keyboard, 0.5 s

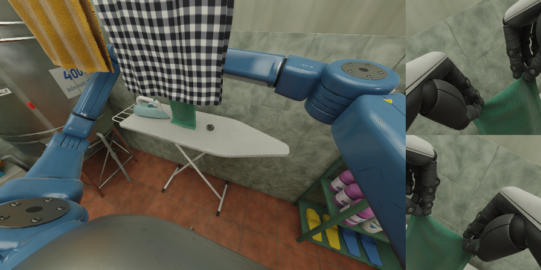R -67 277 756, -13 90 42, 22 -39 90, 0, tips 22 52 178, 31 73 179, 6 74 178, -18 70 173, -40 73 155. L -189 277 808, 41 87 26, -51 46 -73, 0, tips 19 -56 175, 30 -68 177, 6 -77 176, -18 -70 173, -39 -72 155. Camera 1459, 0 66 75, 100 0 0

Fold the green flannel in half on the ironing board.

R> d21 f62 w49 k3 j1 thumb 0 7 -3 index -1 -3 -2 middle 0 -2 0 L> d20 f62 w48 k3 j2
